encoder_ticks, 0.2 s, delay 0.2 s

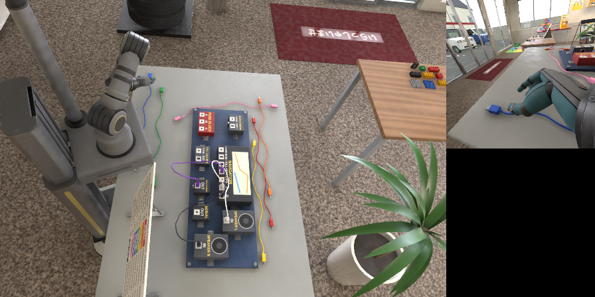R joints -40 52 35 130 50 -79 42, 287 364 64, 37 71 -61, 90 -44 3, 19, tips 12 18 104, 13 62 105, 6 36 62. Torso joints 580. Base. Camera 89 -705 1184, 29 44 -85, 91 -40 11
1596,2637,2445,3522,2617,1151,2521,19,12,18,104,13,62,105,6,36,62,580,0,0,2048

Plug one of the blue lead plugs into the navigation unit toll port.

1583,2677,2431,3508,2582,1142,2555,19,12,17,104,13,61,105,6,36,62,580,0,0,2048
